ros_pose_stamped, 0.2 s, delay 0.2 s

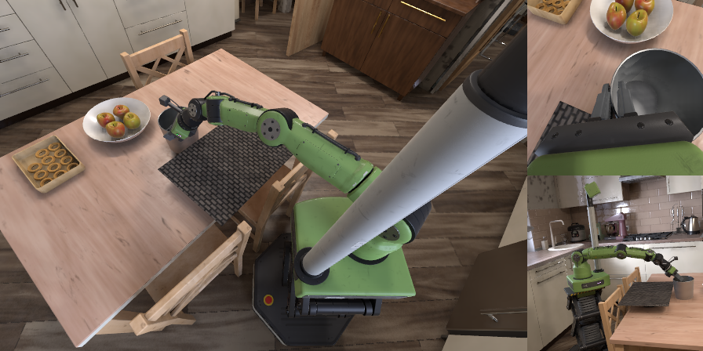R 397 608 863, 18 65 -74, 98 -16 10, 14. Camera -185 323 1524, 54 -7 -84, 0 -100 8
pose: {position: {x: 0.3970, y: 0.6079, z: 0.8632}, orientation: {x: -0.700, y: -0.616, z: -0.304, w: 0.196}}
gripper: {position: 0.0142}

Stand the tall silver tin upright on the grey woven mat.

pose: {position: {x: 0.3949, y: 0.6029, z: 0.9333}, orientation: {x: -0.699, y: -0.616, z: -0.304, w: 0.198}}
gripper: {position: 0.0000}
